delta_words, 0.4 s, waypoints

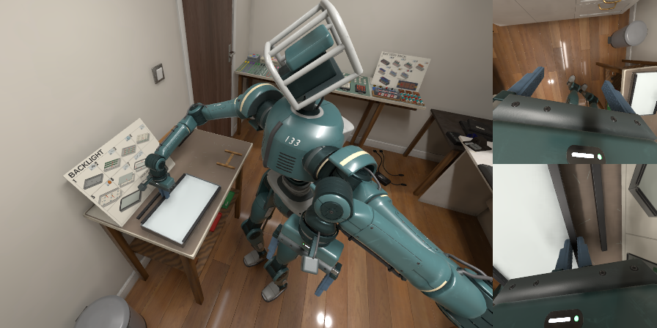R -331 841 649, 0 100 -1, -92 0 39, 11. L 132 498 191, -14 97 -19, -79 0 61, 110. Base. Camera 884, 4 69 72, 100 -5 0

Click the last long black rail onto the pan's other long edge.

R down 14 tipleft 1 close 11 L down 1 near 1 tipaway 0 B500500500
